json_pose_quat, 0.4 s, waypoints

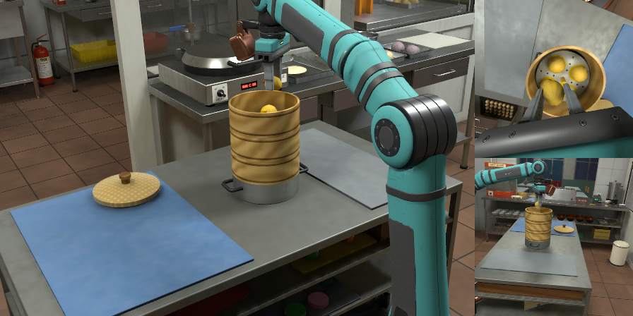R 659 -115 302, 0 0 -100, -44 90 0, 37. Base. Camera -434 774 736, 75 -52 -42, -59 -81 -4
{"arm": {"position": [0.659, -0.115, 0.302], "rotation": [0.001, -0.228, 0.974, -0.002], "gripper": 0.037}, "base": [0.000, 0.000, 0.000]}

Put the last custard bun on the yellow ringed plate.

{"arm": {"position": [0.705, -0.057, 0.299], "rotation": [0.002, -0.228, 0.974, 0.000], "gripper": 0.036}}
